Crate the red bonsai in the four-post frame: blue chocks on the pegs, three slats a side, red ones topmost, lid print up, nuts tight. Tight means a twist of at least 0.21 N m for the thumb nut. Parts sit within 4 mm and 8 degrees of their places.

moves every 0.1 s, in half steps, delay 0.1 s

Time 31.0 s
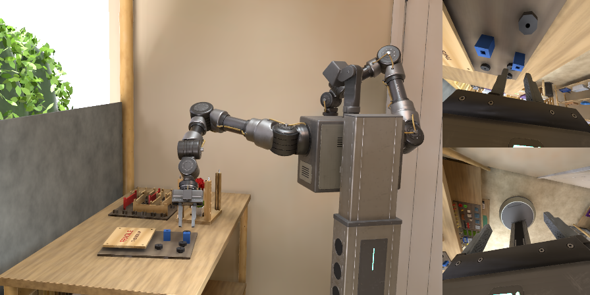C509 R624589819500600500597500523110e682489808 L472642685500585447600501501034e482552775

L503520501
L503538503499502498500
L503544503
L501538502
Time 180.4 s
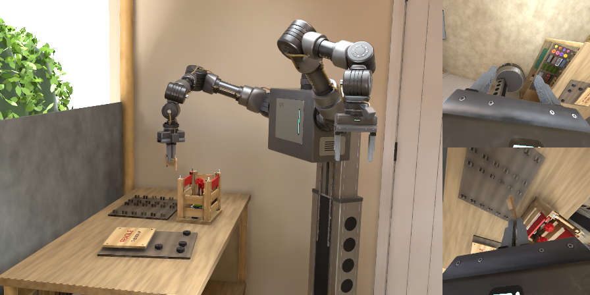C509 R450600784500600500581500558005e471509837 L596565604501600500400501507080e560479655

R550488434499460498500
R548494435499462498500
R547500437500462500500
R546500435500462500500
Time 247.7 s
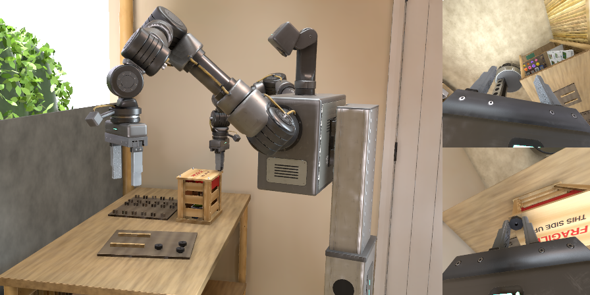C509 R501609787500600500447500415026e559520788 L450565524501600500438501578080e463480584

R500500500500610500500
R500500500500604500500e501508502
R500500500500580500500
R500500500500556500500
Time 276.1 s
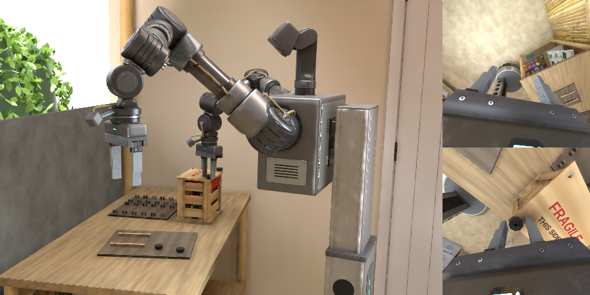C509 R490610746500600500418500557038e537514776 L450565524501600500438501578080e463480584

R500498500500392500500
R500500500500390500500
R500500500500390500500e496484491
R502500499500392500500
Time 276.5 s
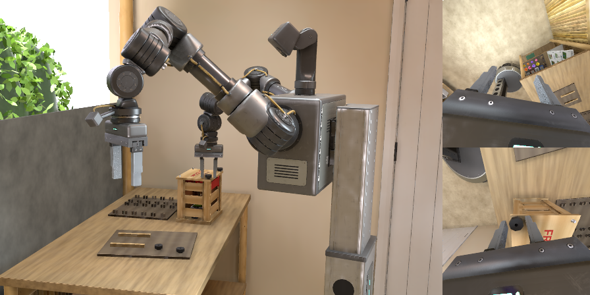C509 R490610746500600499401500484038e537513775 L450565524501600500438501578080e463480584

R500498500500392500500e499496498
R500500500500392500500
R500500500501392502500
R500500500501390502500
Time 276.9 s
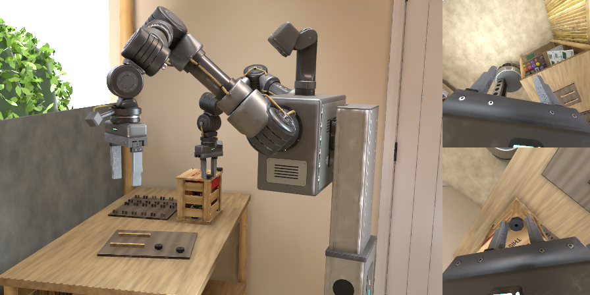C509 R490610746501600499432500427038e536512775 L450565524501600500438500578080e463480584

R500500500500390500500
R502500499500392500500e499510503
R500500500500392500500
R500500500500390500500
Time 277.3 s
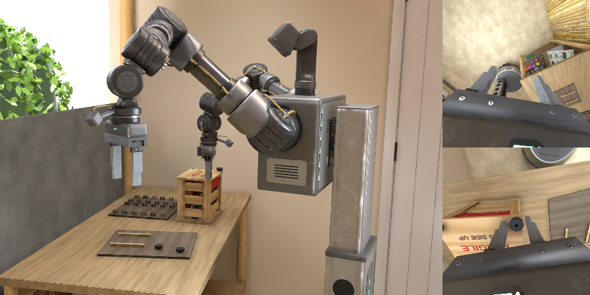C509 R490610746500600500511500401038e537512775 L450565524501600500438500578080e463480584

R501498502500390500500
R500498500500406500462e501508504
R500500500500476500500
R500502500500554500500
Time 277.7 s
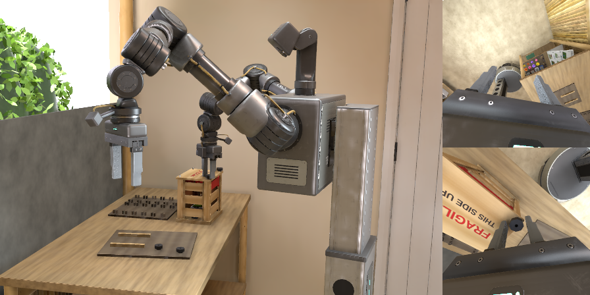C509 R490609746500600500570500429038e537513775 L450565524501600500438500578080e463480584

R500500500500598500500
R500500500500608500500
R500500500500610500500
R500500500500610500500
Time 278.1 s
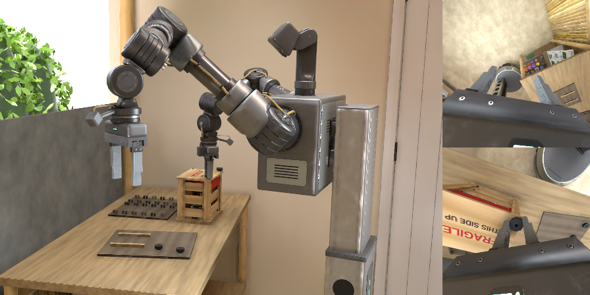C509 R490610746500600500514500401026e537516776 L450565524501600500438501578080e463480584

R500500500500610500500e501508504
R500500500500608500500
R500500500500608500500
R501500502500608500500
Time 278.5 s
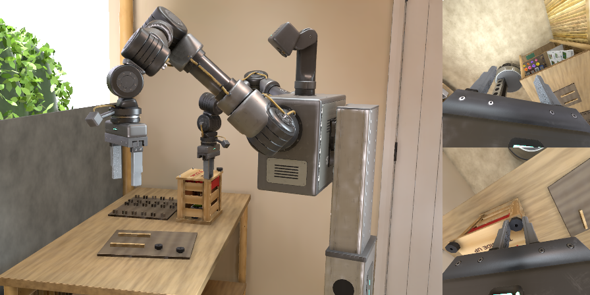C509 R490610746500600500441500419026e537519777 L450565524501600500438500578080e463480584

R501500502500610500500e502492499
R501500502500610500500e500484496
R501500502500610500500
R501500502500610500500
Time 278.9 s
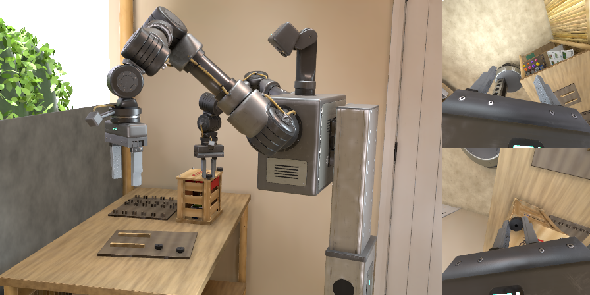C509 R490610746500600500402500482026e537518777 L450565523501600500438500578080e463480584

R501500502500608500500e501508504
R501500502500608500500e498488494
R501500502500610500500
R501500502502602499500e499496498
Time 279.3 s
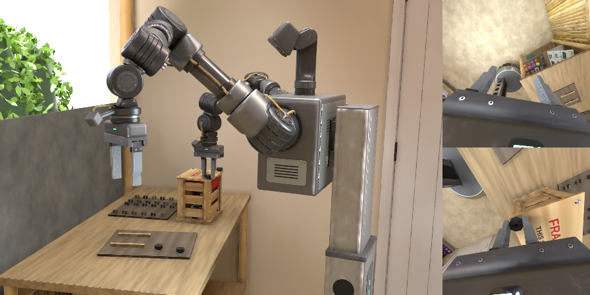C509 R490610746500600499417500555026e537518777 L450565524501600500438500578080e463480584

R500500500502566499500
hold
hold
R500500500501500502500
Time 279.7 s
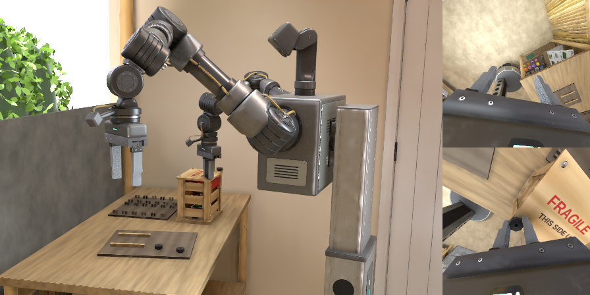C509 R490610746500600500444500583026e537518777 L450565524501600500438501578080e463480584

hold
hold
R500500500502544499500
R500500500502588499500e498502501
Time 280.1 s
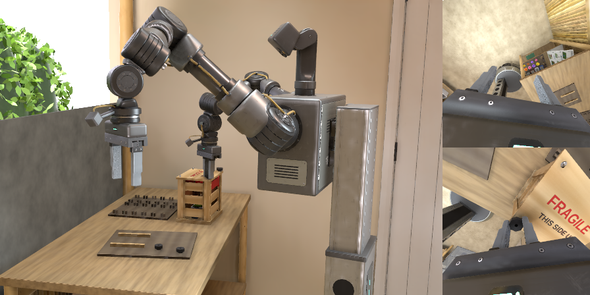C509 R490610746500600500446500584026e537518777 L450565524501600500438501578080e463480584

R500500500500610500500e499490496
R500500500500596500512
R500500500500526500500
R500498500500448500500e499492496
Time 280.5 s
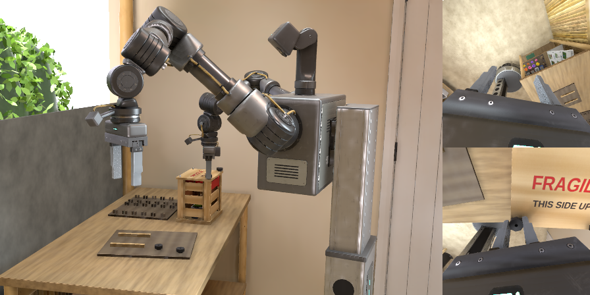C509 R490610746500600500509500600028e537518777 L450565524501600500438500578080e463480584

R502498499500402500500
R502498499500392500500
R500500500501390502500e500486494
R500500500501392502500
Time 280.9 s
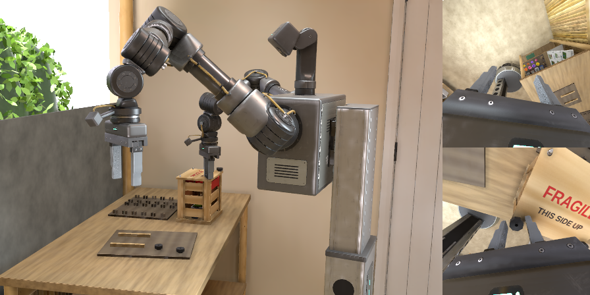C509 R490609746500600499447500585038e537515776 L450565524501600500438501578080e463480584

R501500502500392500500
R500500500500392500500e497484493
R500500500500390500500
R500500500500390500500
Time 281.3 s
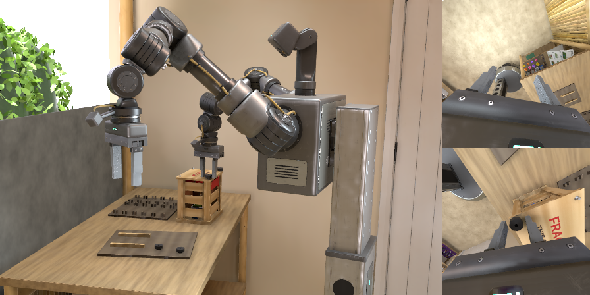C509 R490610746500600499406500534038e537513775 L450565524501600500438501578080e463480584

R500500500500392500500
R500498500501392502500e501506502
R500498500501392502500
R503500501500392500500
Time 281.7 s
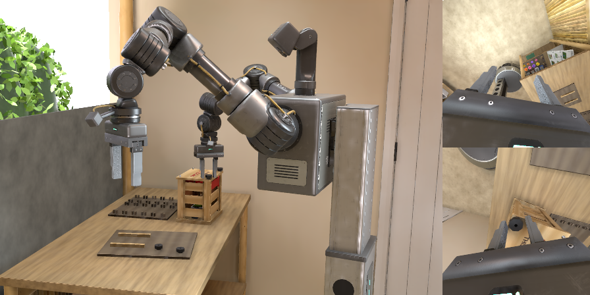C509 R490609746500600499413500451038e537513775 L450565524501600500438501578080e463480584

R501500502500392500500
R500500500500390500500
R499500498500390500500e499504503
R500500500500392500500
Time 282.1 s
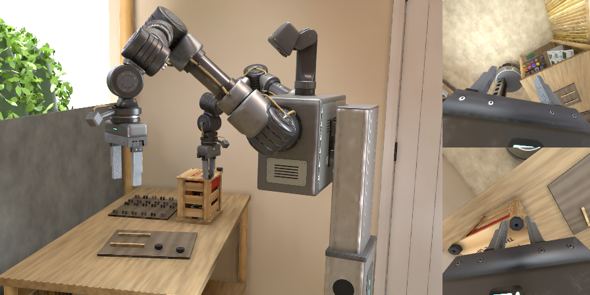C509 R490610746500600500462500408038e537511774 L450565524501600500438501578080e463480584

R501500502500392500500
R501500502500392500500
R502500499500390500500e501506502
R501500497500406500462
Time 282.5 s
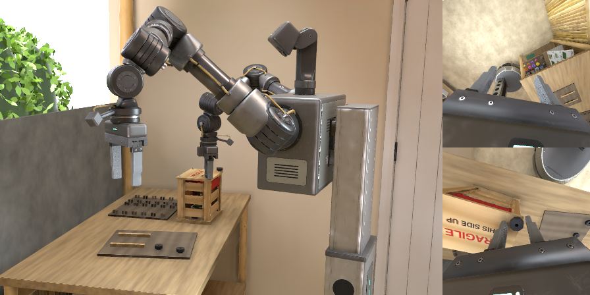C509 R490610746501600500536500407038e536511774 L450565524501600500438501578080e462479584

R500500500500476500500
R498498501500554500500
R500500500500598500500
R500500500500608500500
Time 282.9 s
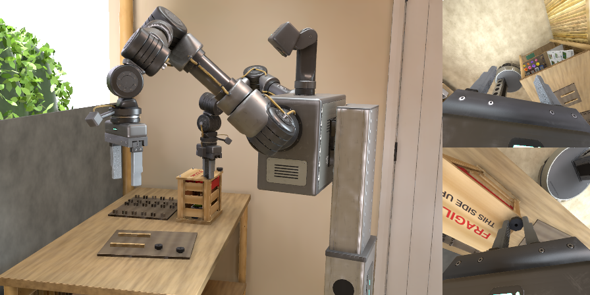C509 R490610746501600500547500412026e537514775 L450565524501600500438501578080e463480584

R500500500500610500500e502510506
R500500500500610500500
R500500500500608500500
R500500500500608500500
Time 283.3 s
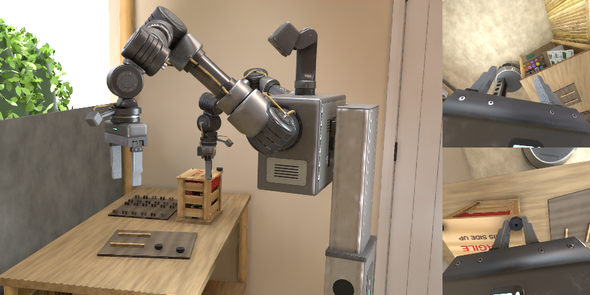C509 R490610746501600500473500404026e537517777 L450565524501600500438500578080e463480584

R500500500500608500500e501508504
R500500500500610500500
R500500500500610500500
R500500500500610500500e499498498
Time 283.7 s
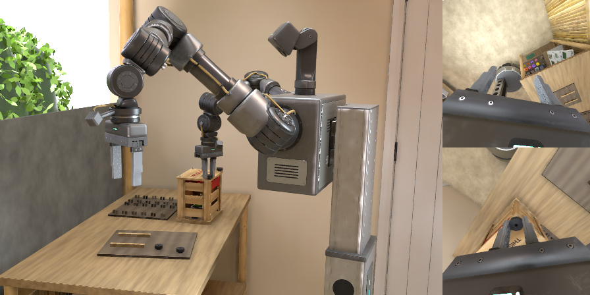C509 R490610746500600499414500449026e538519778 L450565524501600500438500578080e463479584

R500500500500608500500e497486493
R500500500500608500500
R500500500500610500500
R500500500500608500500
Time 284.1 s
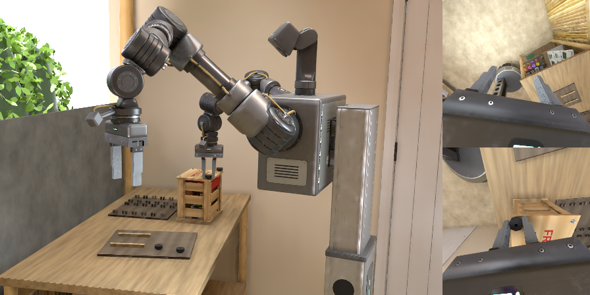C509 R490610746499600500401500513026e538518777 L450565524501600500438500578080e463480584

R500500500499608498500e497494497
R500500500499610498500e498484494
R500500500500610500500
R500498500500610500500
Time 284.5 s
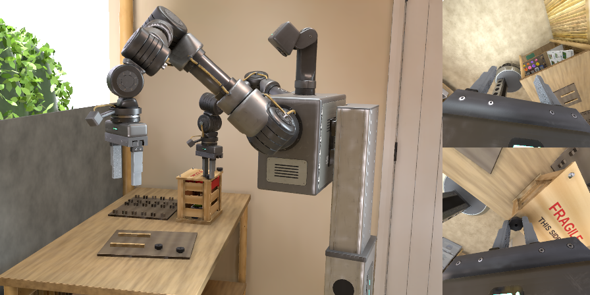C509 R490610746500600500445500584026e537518777 L450565524501600500438500578080e463480584

R500498500500608500500e501506504
R500498500500602500500
R500498500500566500500
R500498500500528500500
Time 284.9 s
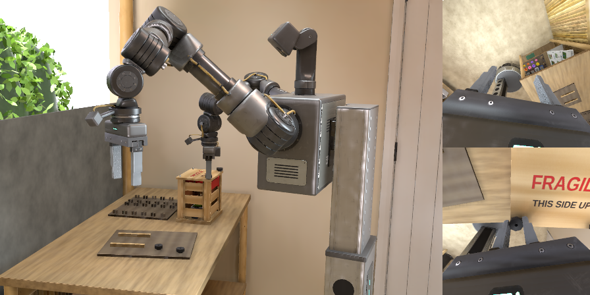C509 R490610746500600500514500599026e537520778 L450565524501600500438501578080e463479584

hold
hold
R500498500500456500512
R500498500500414500500e501488497
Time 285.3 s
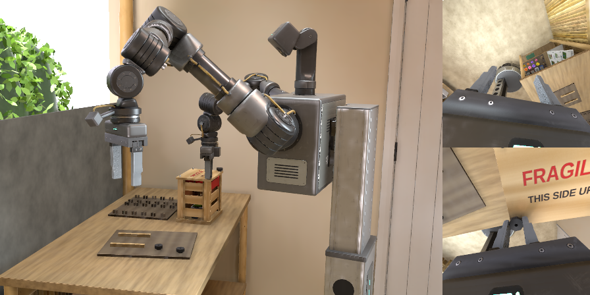C509 R490610746500600500517500599026e537520778 L450565524501600500438501578080e463479584

R500498500500394500500
R500500500500392500500
R502500499500390500500e500488496
R502500499500392500500
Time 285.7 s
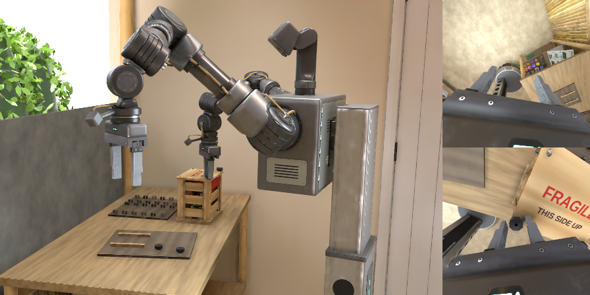C509 R490610746500600500455500589038e537518777 L450565524501600500438500578080e463480584

R500500500500392500500
R500500500500392500500e498486494
R500500500500392500500
R500500500500390500500
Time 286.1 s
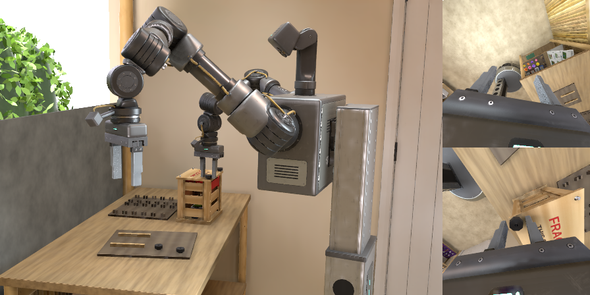C509 R490610746500600500403500525038e537515776 L450565524501600500438501578080e463479584

R500500500500390500500
R500498500500390500500e500484494
R500498500500392500500
R502500499500392500500
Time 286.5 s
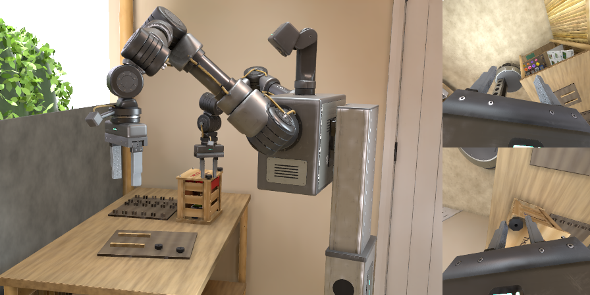C509 R490610746500600500413500451038e537512775 L450565524501600500438501578080e463480584

R500500500500392500500e501502502
R501500502500392500500
R501500502500392500500
R501500502500392500500
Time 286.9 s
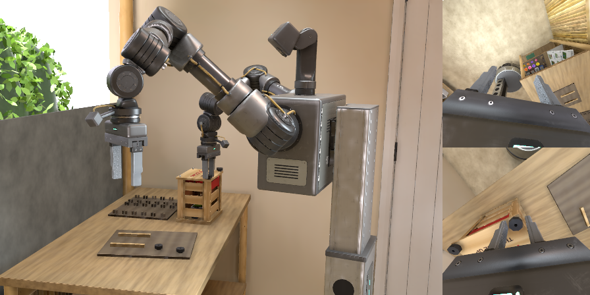C509 R490610746500600500471500404038e536512775 L450565524501600500438501578080e463480584

R500500500500392500500
R499500498500392500500e501506504
R501500497500390500500
R502500499500404500462
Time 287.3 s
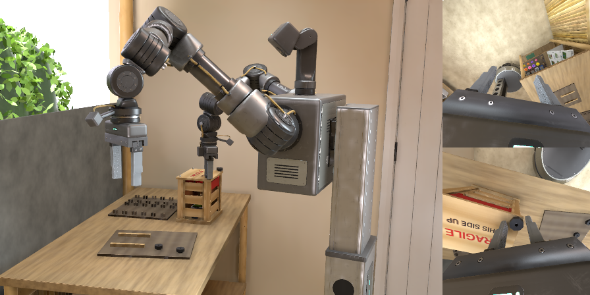C509 R490610746500600500536500407038e536512774 L450565524501600500438500578080e463480584

R501498502500474500500
R501500502500554500500
R500500500500600500500
R500500500500610500500e502510506
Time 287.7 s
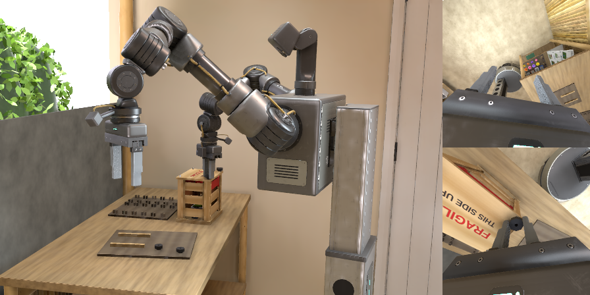C509 R490610746500600500547500412027e537513775 L450565524501600500438500578080e463480584

R500500500500610500500
R500500500500608500500
R500500500500608500500
R500500500500608500500e502510506
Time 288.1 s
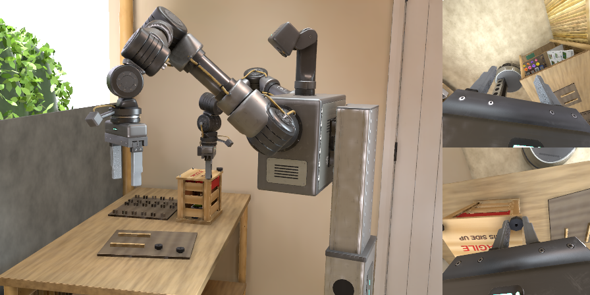C509 R490610746501600500473500404027e537516776 L450565524501600500438501578080e463480584

R500500500500610500500
R500500500500610500500
R500500500500610500500e505508507
R500500500500608500500
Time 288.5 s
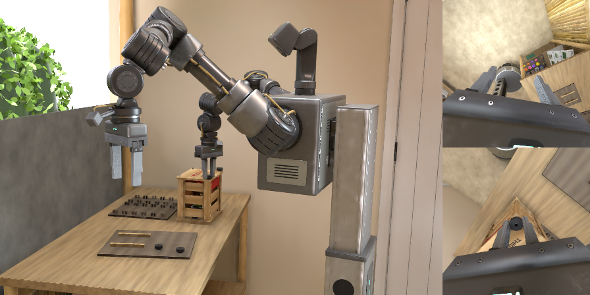C509 R490610746500600500414500449027e537518777 L450565524501600500438500578080e463480584

R500500500500610500500e501504502
R500500500500608500500e501490497
R500500500500608500500
R500500500500608500500
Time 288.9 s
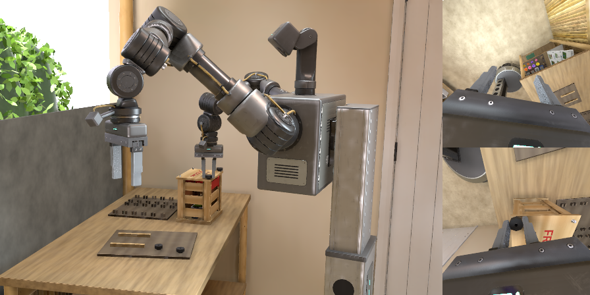C509 R490610746500600499402500522027e537518777 L450565524501600500438501578080e463480584

R500500500500610500500e501508504
R500500500500608500500e500500500
R500500500500610500500e498488494
R500500500500608500500
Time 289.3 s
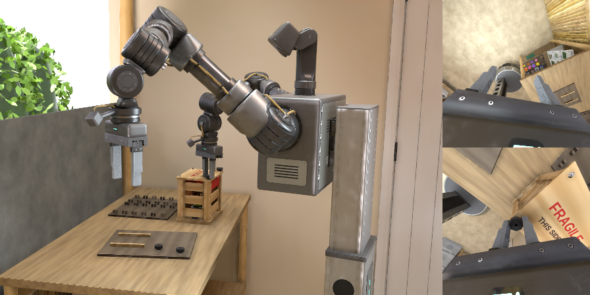C509 R490610746500600500437500578027e537519778 L450565524501600500438501578080e463480584

R500500500500610500500e500500500
R500500500500604500500
R500498500500568500500
hold
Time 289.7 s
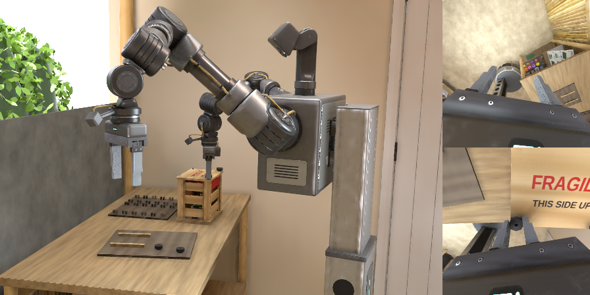C509 R490610746500600500514500599027e537519778 L450565524501600500438501578080e463480584

hold
hold
R500498500500458500511
R500498500500416500500
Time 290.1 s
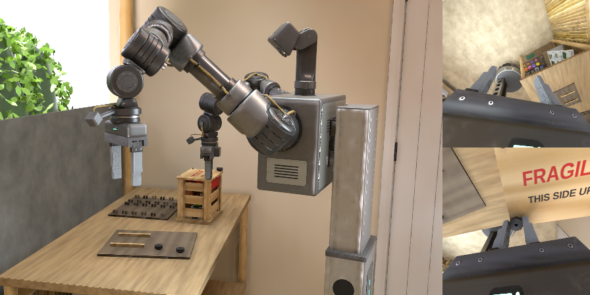C509 R490610746500600500517500599027e537519778 L450565524501600500438501578080e463480584

R500498500500394500500e498486494
R500500500500392500500
R500500500500390500500
R502500499500390500500e498488494
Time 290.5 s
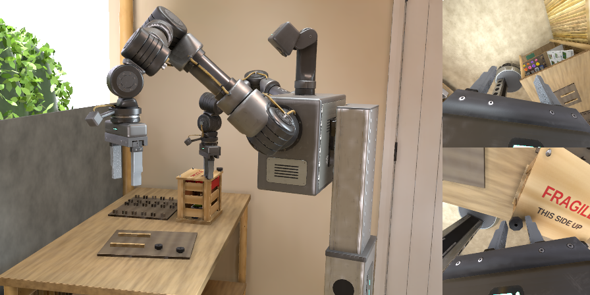C509 R490610746500600500447500585038e537517777 L450565524501600500438500578080e463480584

R500498500500390500500
R502500499500390500500
R500500500500390500500e500488496
R500500500501392502500
